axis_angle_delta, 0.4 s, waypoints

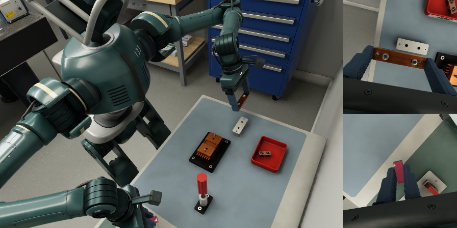R 381 -273 68, 16 23 -96, 82 -57 0, 13. L 410 215 111, 31 0 -95, 1 -100 1, 85. Base. Camera 622 -361 704, -48 49 -73, 80 58 -13

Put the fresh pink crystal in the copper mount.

right position: 0.3 11.8 11.1; rotation: -0.05 0.04 -1.00 24.0; gripper: 1.0
left position: 0.0 0.0 0.0; gripper: 4.6
